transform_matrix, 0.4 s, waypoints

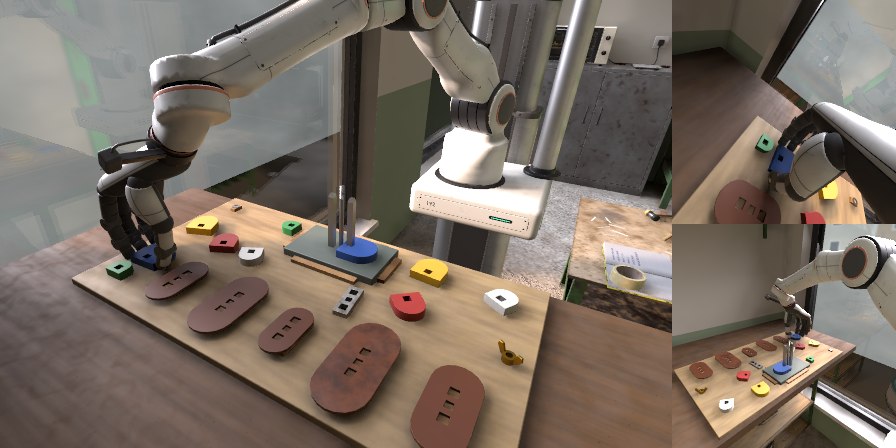R 733 -352 33, 0 0 -100, 2 -100 0, 51, tips 22 32 176, 30 104 178, 6 105 178, -18 100 173, -39 103 155. Base. Camera 1054 184 380, -77 -44 -47, -51 86 1
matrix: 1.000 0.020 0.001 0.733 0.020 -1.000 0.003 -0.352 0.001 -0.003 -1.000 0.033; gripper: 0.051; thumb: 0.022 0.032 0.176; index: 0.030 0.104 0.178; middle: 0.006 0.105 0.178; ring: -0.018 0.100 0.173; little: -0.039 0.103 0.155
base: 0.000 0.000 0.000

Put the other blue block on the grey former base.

matrix: 0.996 0.087 0.004 0.727 0.087 -0.996 0.005 -0.343 0.004 -0.004 -1.000 0.069; gripper: 0.036; thumb: 0.023 0.046 0.173; index: 0.029 0.094 0.176; middle: 0.006 0.100 0.177
